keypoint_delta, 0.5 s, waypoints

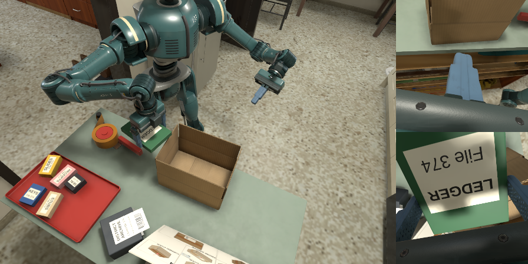R -127 655 501, 1 100 0, 61 0 79, 104. L 265 646 678, -58 54 -62, -73 0 68, 0. Base. Camera 893, 4 79 62, 100 -6 0

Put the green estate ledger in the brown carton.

R661496460532500493470500507 L500500500497500503504500497 B500500500
